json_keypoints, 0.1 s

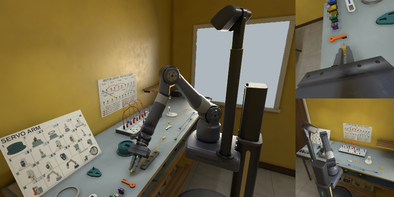R 341 449 26, -4 78 -63, 100 4 0, 11. Base. Camera -105 1036 606, 49 -83 -27, -87 -50 -3
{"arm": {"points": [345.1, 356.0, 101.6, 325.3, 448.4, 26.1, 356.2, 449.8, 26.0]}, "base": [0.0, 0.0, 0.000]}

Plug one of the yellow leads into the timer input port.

{"arm": {"points": [355.2, 352.0, 134.2, 337.5, 438.2, 52.0, 357.4, 440.0, 52.0]}, "base": [0.0, 0.1, 0.000]}
